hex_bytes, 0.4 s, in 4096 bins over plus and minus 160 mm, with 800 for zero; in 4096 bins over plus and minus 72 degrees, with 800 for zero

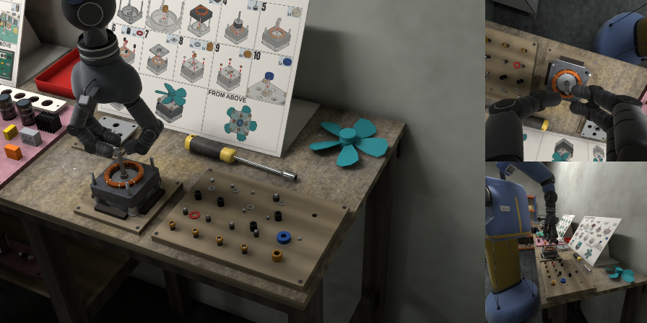R -252 676 913, 0 100 0, -96 0 27, 13, tips 0 -19 159, 15 17 160, -15 17 160. Camera 766, -5 62 79, 100 7 0

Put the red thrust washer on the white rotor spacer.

8036B96967B984A9E69968006DD8AF8009248C18009258C0
